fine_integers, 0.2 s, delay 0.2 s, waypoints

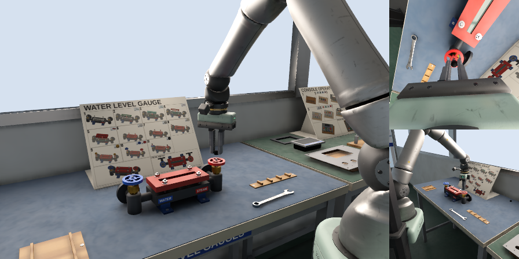R 356 -377 986, 0 0 -100, 96 -30 0, 15. Camera 321 472 1262, 12 -96 -24, -99 -12 0
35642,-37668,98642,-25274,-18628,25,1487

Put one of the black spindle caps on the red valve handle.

35603,-37593,96614,-25362,-18545,47,798
